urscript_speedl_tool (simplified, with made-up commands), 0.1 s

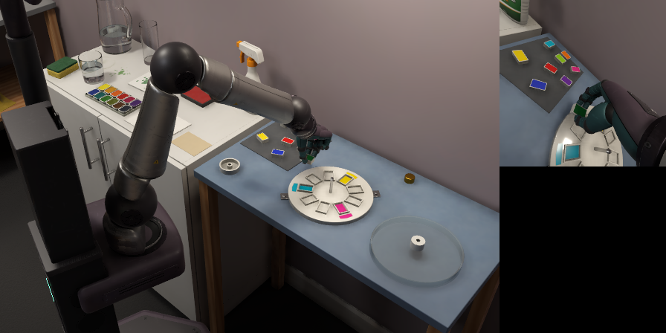R 154 943 1231, 0 100 0, 57 0 82, 17, tips 15 31 124, 24 63 125, 6 64 125, -10 41 57, -21 40 52. Base. Camera 1006, 0 62 78, 100 0 0

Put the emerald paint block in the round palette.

speedl(in_tool([-0.082, -0.043, 0.039, -0.05, -0.05, 0.62]), a=5)
rq_move(249)
set_thumb([0.000, 0.000, 0.000])
set_index([0.000, 0.000, 0.000])
set_middle([0.000, 0.000, 0.000])
set_ring([-0.009, 0.016, -0.014])
set_little([0.000, 0.000, 0.000])
set_base([0.000, 0.000, 0.00])
